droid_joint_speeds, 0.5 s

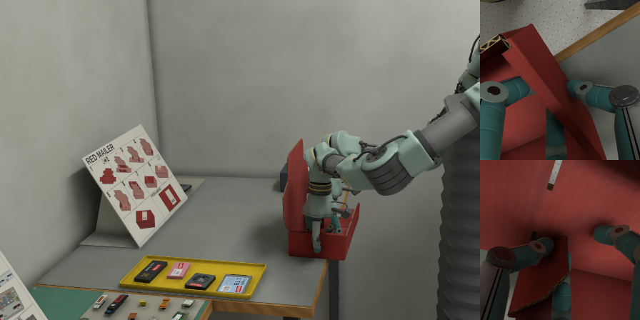R joints 26 7 -26 85 52 -111 -16, 531 -117 806, 24 8 -97, 20 97 13, 28, tips 0 -16 148, 40 24 147, 3 1 138. L joints 54 15 -76 75 84 -102 -4, 511 69 814, 4 3 -100, 7 100 4, 12, tips 0 16 145, 17 -4 140, 8 -3 142. Torso joints 480. Base. Camera 335 1650 1520, 22 -93 -28, -97 -22 -5

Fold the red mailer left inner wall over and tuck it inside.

[-0.01, 0.00, 0.00, 0.03, 0.00, -0.02, 0.01, 0.72, 0.000, 0.036, -0.019, 0.013, -0.002, 0.001, 0.012, -0.026, -0.025, 0.03, 0.09, 0.05, 0.16, 0.09, -0.02, 0.02, 0.87, 0.000, 0.057, 0.025, 0.043, -0.018, 0.020, -0.056, -0.041, 0.044, 0.000, 0.000, 0.000, 0.000]
